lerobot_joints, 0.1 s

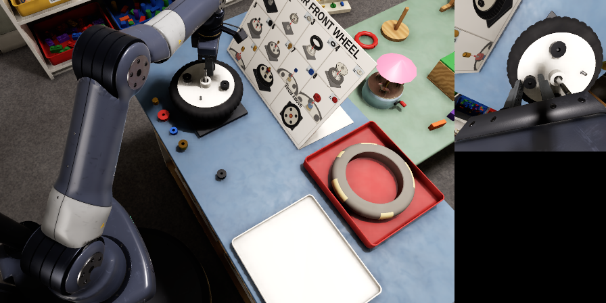R joints -34 54 48 1 78 -110, 554 335 102, -2 0 -100, -58 -81 1, 34. Torso joints 412. Base. Camera 249 -266 843, 24 41 -88, 86 -51 0
{"j1.pos": -33.9, "j2.pos": 53.8, "j3.pos": 48.5, "j4.pos": 0.5, "j5.pos": 78.4, "j6.pos": -110.4, "grip.pos": 30, "t1.pos": 412.1, "forward.pos": 0.0, "left.pos": 0.0, "turn_left.pos": 0.0}

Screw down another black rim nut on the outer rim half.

{"j1.pos": -33.8, "j2.pos": 53.6, "j3.pos": 48.7, "j4.pos": 0.6, "j5.pos": 78.1, "j6.pos": -138.1, "grip.pos": 0, "t1.pos": 412.1, "forward.pos": 0.0, "left.pos": 0.1, "turn_left.pos": 0.0}
